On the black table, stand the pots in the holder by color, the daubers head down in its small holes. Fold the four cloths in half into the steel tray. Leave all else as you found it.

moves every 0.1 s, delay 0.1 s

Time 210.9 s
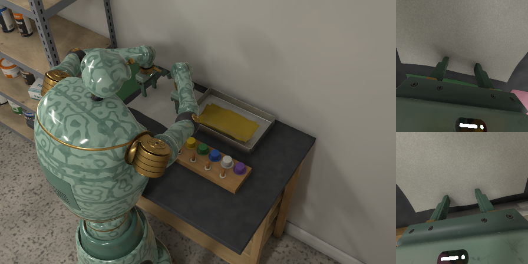C549 R487857598500600500557500582060e494804526 L446857627500600501442501418061e375799613

L500503499500500500490
hold
R501502500500500500493 L499503499499500500492
hold
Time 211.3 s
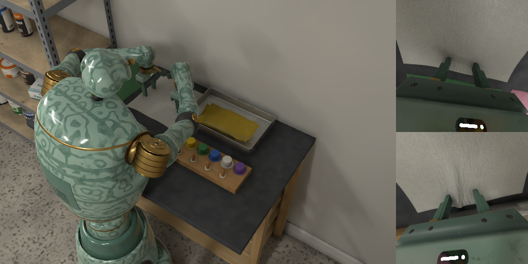C549 R487857598500600500558500582044e493804526 L446857627500600501442501418051e375799613

R501503500
hold
R500503499500500500490 L500504500500500500490
R500503499500500500490 L500504500500500500490
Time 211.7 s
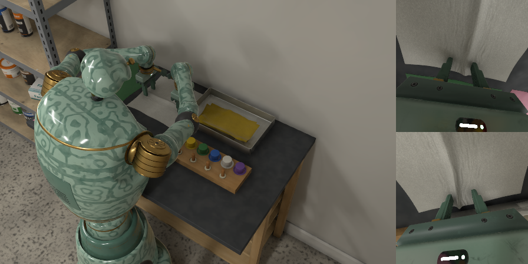C549 R487857598499600500558500582035e493804526 L446857627501600500442501418035e375799613

hold
L499503500
R501503500500500500493 L499503500499500501492
hold
L500503500500500500500
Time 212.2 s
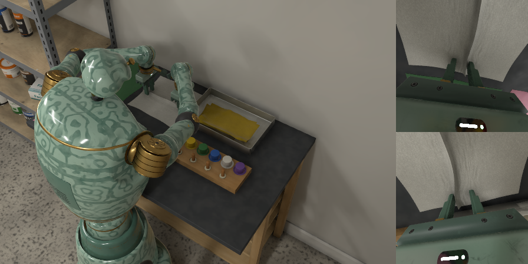C549 R487857598499600500558500582029e494804526 L446857627500600500442500418027e375799613

hold
R501503500500500500490 L500503499500500500492
R501503500500500500490
hold
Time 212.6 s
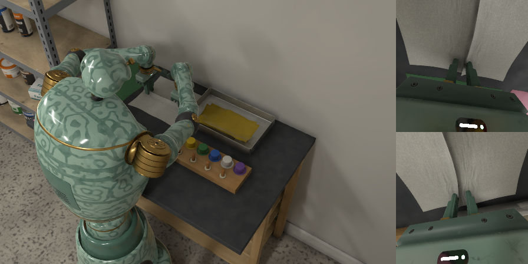C549 R487857598499600500557500582019e493804526 L446857627500600501442501418020e375799613

hold
R501503500500500500491 L500504500499500500490
L500504500499500500490
R501503500
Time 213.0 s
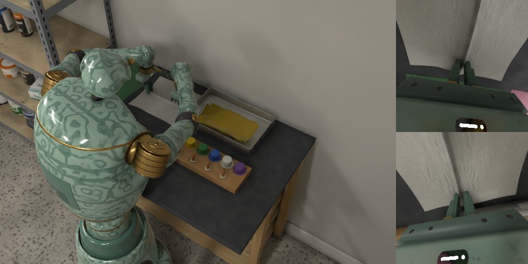C549 R487857598499600500557501582011e493804526 L446857627500600500442500418011e375799613

L500503500
R501503500500501499494 L500503500500500500495
R501503500500501499494 L500503501500500500495
hold
R502504500
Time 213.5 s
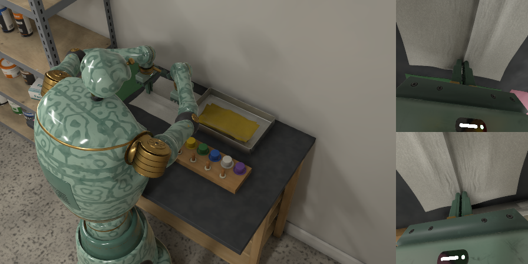C549 R486857598500600500558500582003e493804526 L446857626500600500442500418005e375799613

hold
L500504501
R502503500
L500503501
hold
R502504500
hold
R502503500
L500504502
hold
L500503501
R502504500
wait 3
R502503500 L500504502
hold
hold
L500503501
R502504500
hold
hold
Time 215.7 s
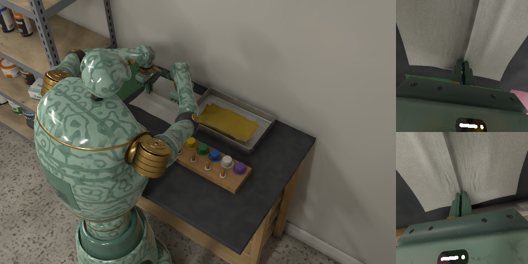C549 R486857598500600500558500582003e493804526 L446857626500600500442500418004e375799613

hold
R502503500
L500504502
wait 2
R502504500 L500503501
hold
R502504500499500500500
hold
R502503500
L500504502
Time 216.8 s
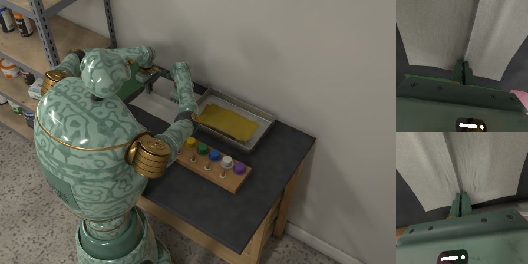C549 R486857598499600500558501582003e493803526 L446857626500600500442500418004e375799613

hold
hold
R502504500 L500503502
hold
hold
hold
R502503500
hold
L500504501
hold
R502504500 L500503502
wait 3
R502503500
L500504501
hold
hold
L500503502
R502502500
R502501500 L500502501
R502500500 L500501501
R502498500 L500499502
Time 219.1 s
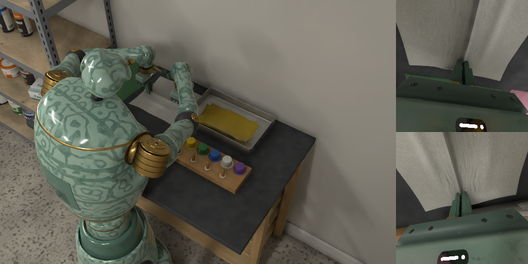C549 R486857598499600499558501582003e493804526 L446857626500600500442500418004e375799613

R502496499 L500497501
R501494499 L499494500500500500495
R500492499 L499491499
R500490499 L499489500
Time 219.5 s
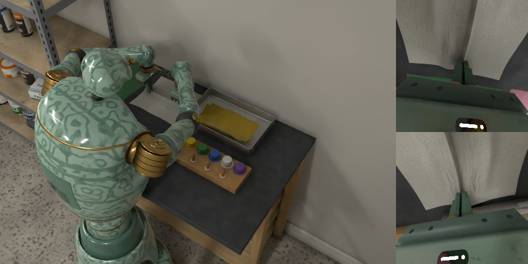C549 R487855598500600499558501582003e494803526 L446856627500600500442500418003e375798613

R500489500 L500489501
R500488500 L500488500
R499488499 L499489499
R500492499 L499492499
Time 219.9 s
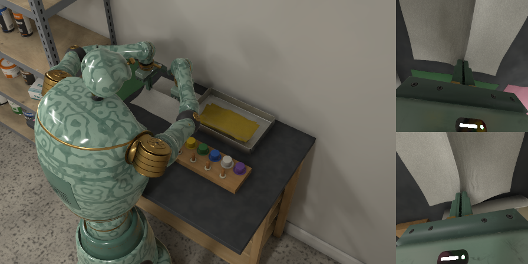C549 R487851598500600500558501582003e494802526 L446852627500600500442500418003e375796614

hold
R500500499500500500500 L500500500
hold
R500500499
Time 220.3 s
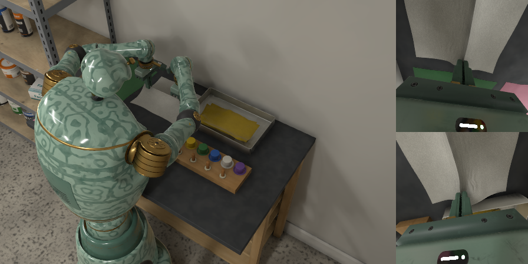C549 R487849598500600500558501582003e495802526 L446850627500600500442500418003e374795614

R501499500 L500499500
R500495500 L500495500
R500491500 L500490500
R500486499 L499485499
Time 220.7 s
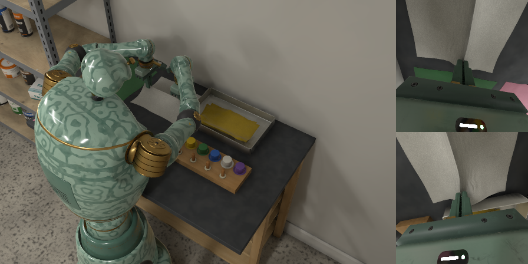C549 R487848598500600500558501582003e495801527 L446849627500600500442500418003e375794615

R500481499 L499482499500500501500
R500476499 L500477499
R500473500 L500473500
R500469500e508480504 L499468500
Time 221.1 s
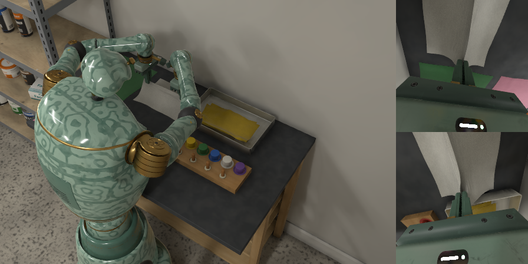C549 R487839598500600500558500582003e496799527 L446840627500600500442500418003e375790616

R499466499e511475504 L499465499
R500464499e512471504 L500464499
R500464499e509471504 L500465499
R501464499 L500465500
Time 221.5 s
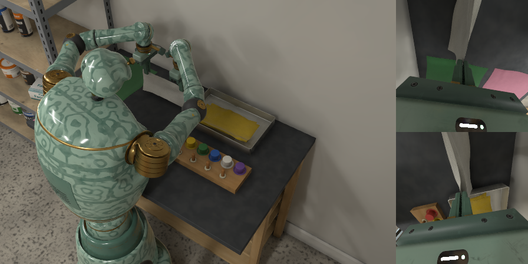C549 R487825598500600500558500582003e500789529 L446826627500600500443500418003e375783617

R501464499500500500500e505471502 L501464499500500500500
R507467497501500499500e511472498 L507467496501500500500
R515471494502500498500 L514471493503500499500
R524481490504500497500 L523481490505500497500
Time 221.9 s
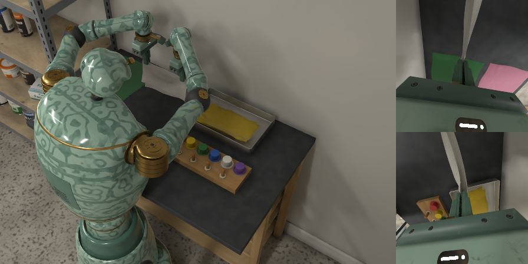C549 R489811597501600501557498582003e503778529 L448812626501600501443501418003e377774618

R529490488506500496500 L529490488506500496500
R532497487506500496500 L532497487506500496500
R533499487506500496500 L533499487506500495500
R533500487506500496500 L533499486507500495500
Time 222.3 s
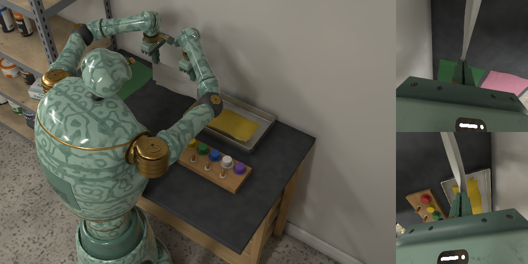C549 R501807592506599509557489581003e514777523 L460808621506599509443511419003e386771618

R533500487506500496500 L533499486507500495500
R533500487506499496500e519514479 L533500486507500495500e528505494
R533500486505499495500e517515479 L533500486506500495500e528506493
R533500487505500495500 L533500486506500495500e528505492
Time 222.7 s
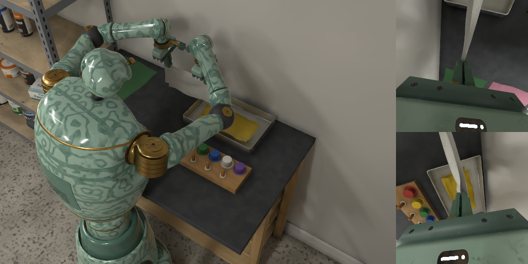C549 R515807587512597519556478580003e524781514 L474808615512598518444522420003e397772616

R533500487506500496500 L533500487507500495500
R533500488506500496500 L533500487507500495500
R533500488506500495500 L533500487507500495500
R533499491506500495500 L533501490506500495500
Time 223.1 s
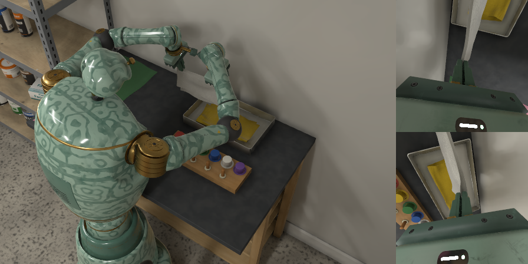C549 R529807581518595527554468578003e530787504 L488808610518595527446533422003e408773612

R534500493506500496500 L534501493506500496500
R535500496506500496500 L535501496506500496500
R535501498506500496500 L536500498506500495500
R535501500506500496500e501512491 L535500499506500495500
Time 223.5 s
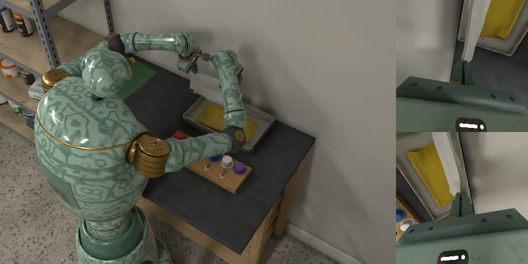C549 R543808579524591535552458575003e534792497 L502809607523591535448541425003e420774606

R535500500506500496500 L535500499506500495500
R535500500506500496500 L536501500506500495500
R535500500506500495500 L535501500506500495500
R532502500506500495500 L532502500506500495500
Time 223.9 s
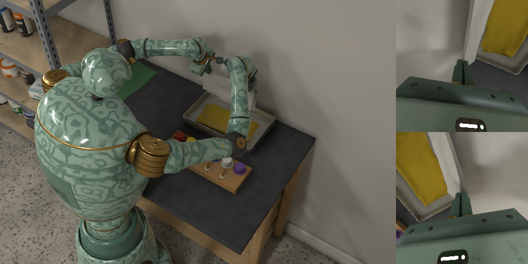C549 R558808579528586542549450571003e534795493 L517809607528587542451550429003e431775598

R528504501506500496500 L528504501506500496500
R521508502504500497500 L522509501505500497500
R515513502 L516513502
R507514502 L508515503
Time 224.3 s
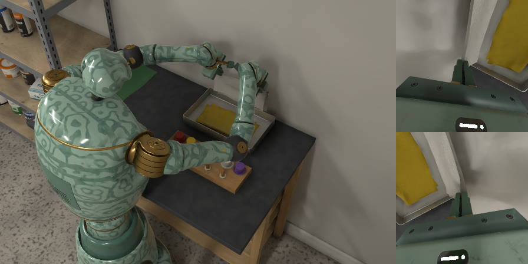C549 R569811579533582547546443568003e535797490 L528812607531582548453557432003e439775589

R502513502 L503514502
R500510502 L500511502
R500508501 L500508501
hold
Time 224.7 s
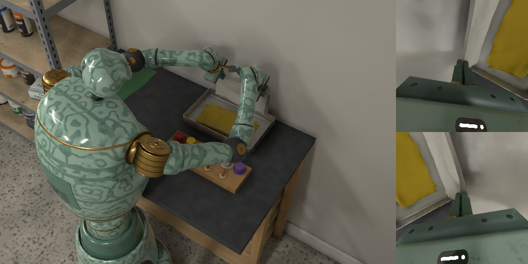C549 R571816580533582547546443568003e535799490 L530817608532582548454557433003e440778587

hold
hold
hold
L499500500
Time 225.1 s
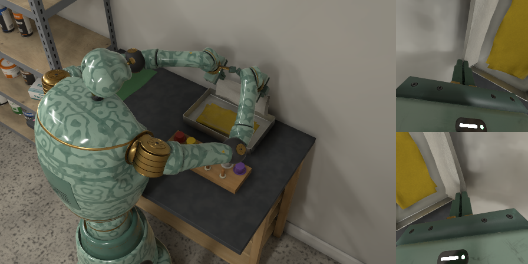C549 R571817580533582547546443568003e534799490 L530818608532582548454557433003e440779587

hold
hold
R498501499501499500500 L499501499500500499500
R498503498 L498502497
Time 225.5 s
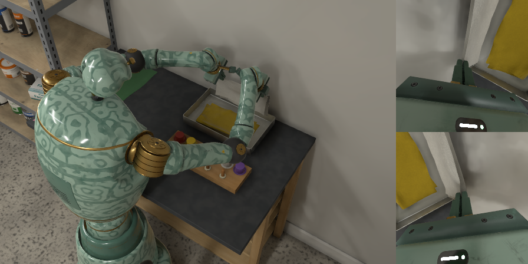C549 R571817580533582547546443568003e534799490 L530818608532582548454557433003e440779587

R497505496 L497504496
R496506495 L496506495
R495508494500500501500 L495508494
R495509493 L495509493
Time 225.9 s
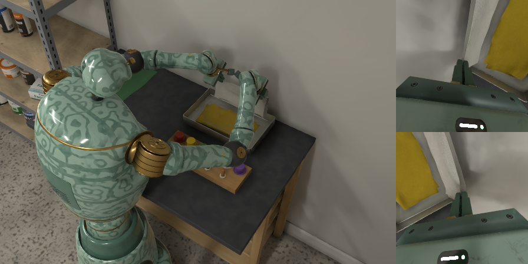C549 R570819579532582548546442568003e534801488 L528820606533582548454558433003e439780588

R494510492 L494510492
R493511491 L493511491
R493511490 L492511491
R492511490 L492511490
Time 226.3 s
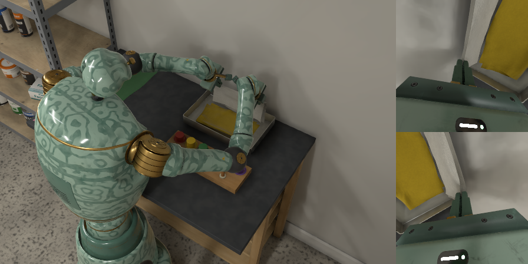C549 R567824575532582548546443568003e534804484 L526825603533582548454558433003e437783590

R493511490 L493511490
R493511489 L493510490
R493511489 L493510489
R493510489 L492510489
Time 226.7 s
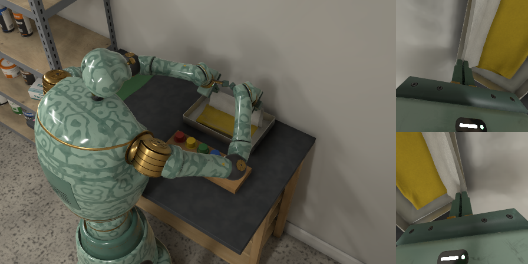C549 R564829571532582548546442568003e534808479 L523830599533582548454558433003e435787591

R492510490 L492511490
R492511490 L493511490
R493511490 L493511490
R493511490 L493511490
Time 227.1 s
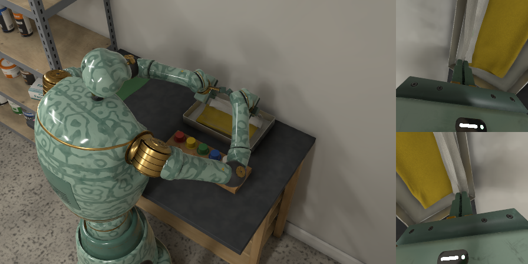C549 R561833567532582548546442568003e534811474 L520834595533582548454558433003e434790591

R493511490 L493511490
R493512490 L493511490
R493511490 L493511490
R493511490 L493512491
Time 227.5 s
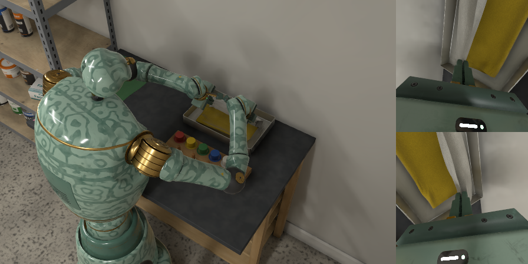C549 R558838563532582548546443568003e533814469 L517839591533582548454558433003e432793591

R493511490 L493511491
R493511490 L493511491
R493512491 L493511490
R494511491 L493511491e498504500
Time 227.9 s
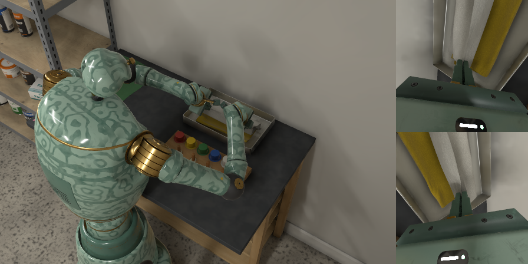C549 R556843559532582548546443568003e532816464 L515844587533582548454558433003e431797591

R494510491 L494510492
R494509492 L494509493
R495508493 L495508493
R497506494 L496506494
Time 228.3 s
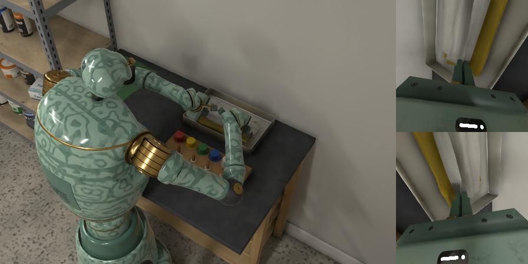C549 R553847556532582548546442568003e531818459 L512848584533582548454558433003e430799591

R497505495 L497505495
R497504497 L497504496
R498502498
hold
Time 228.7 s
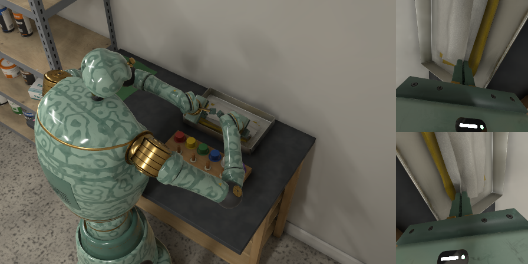C549 R552850554532582548546443568003e530818457 L511851582533582548454558433003e430800591

hold
hold
R500500500500500500517 L500500500500500500518
hold
hold
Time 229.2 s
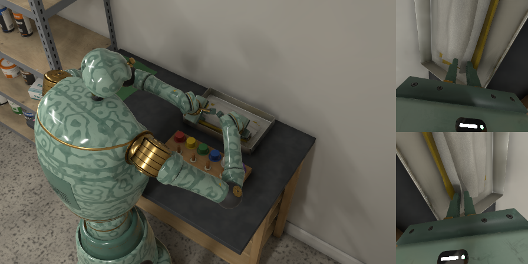C549 R552850554532582548546443568020e530818457 L511851582533582547454558432021e430800591

R499499500
R499498499 L499498499
R498497498 L498497498
R498495497 L498495498
R497493496 L497493496
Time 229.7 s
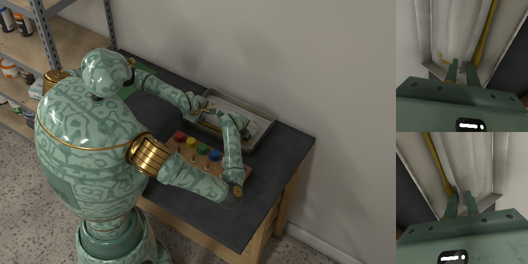C549 R552849554532582548546443568020e530818457 L511850582533582547454558433021e430800591

R497491495e500500497 L496491495
R496489494 L495489494
R495488493 L495487493
R495485491 L494485492
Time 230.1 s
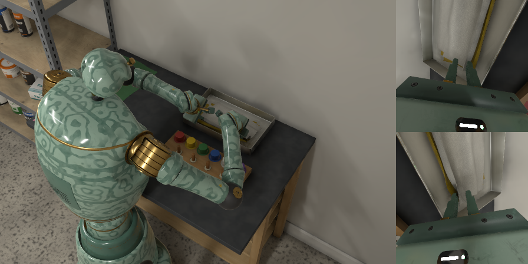C549 R551846552532582548546443568020e530818455 L509847580533582547454558432021e430799591

R495482492500500500510 L495483492500500501510
R496478495 L496478494
R498474498 L498473497
R499469499 L499470499
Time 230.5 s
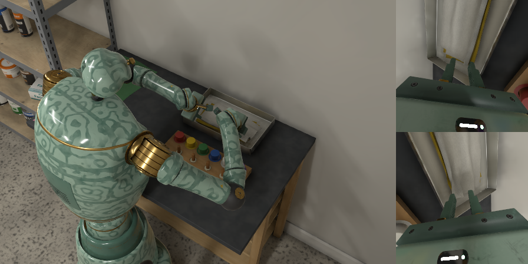C549 R549839549532582548546442567030e532815453 L508840577533582547454558433031e430796592

R500467500 L500467500
R500466500 L500466500
R500473500 L500473500
L500487500
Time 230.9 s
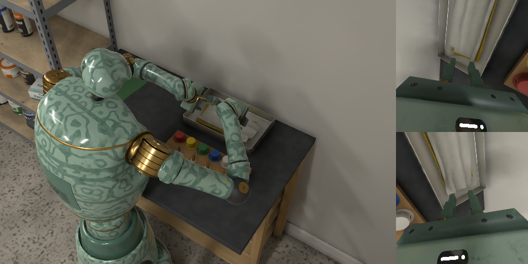C549 R549826549532582548546442568030e536809456 L507826577533582547454557432031e432789594

R499497500
hold
hold
L499499500
L498499501500500500504
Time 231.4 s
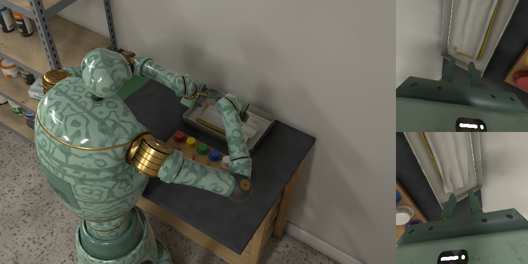C549 R548822549532582548546442568030e537807457 L508823577532582547454557432031e432787594

L492500505498500501500
L485502510496500502507
L477503516494500504500
L472504521492500505509
